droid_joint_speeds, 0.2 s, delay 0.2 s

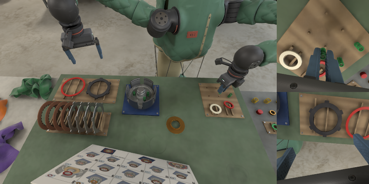R joints 54 130 -41 124 120 -93 5, 326 -665 232, 0 0 -100, 0 -100 0, 110. L joints 108 25 -98 122 -76 81 -73, 549 -64 61, 0 0 -100, -20 98 0, 11. Torso joints 476. Camera 839 -536 629, -56 10 -82, 24 97 -5

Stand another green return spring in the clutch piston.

[-0.01, 0.00, 0.02, 0.00, 0.01, -0.01, 0.01, 0.00, 0.09, -0.42, 0.13, -0.23, 0.15, 0.01, 0.21, 1.00, -0.006]
